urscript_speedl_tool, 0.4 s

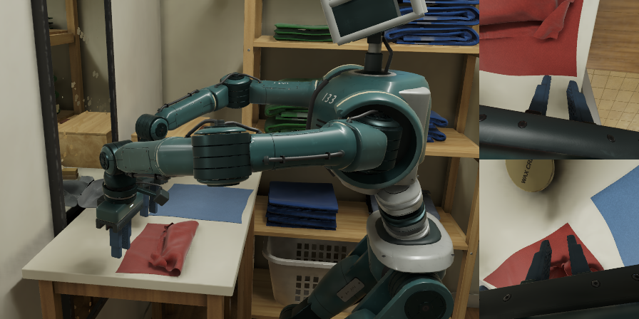R -216 494 1142, -6 100 -7, 48 9 87, 25. L -240 494 940, -7 99 11, -29 9 -95, 25. Base. Camera 542, 1 30 95, 100 -2 0

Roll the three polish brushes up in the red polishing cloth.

speedl(in_tool([0.010, -0.004, 0.015, -0.14, 0.11, -0.65]), a=5) # right
rq_move(197) # right
speedl(in_tool([-0.010, 0.000, 0.015, -0.17, 0.01, -0.27]), a=5) # left
rq_move(197) # left
set_base([0.000, 0.000, 0.000])
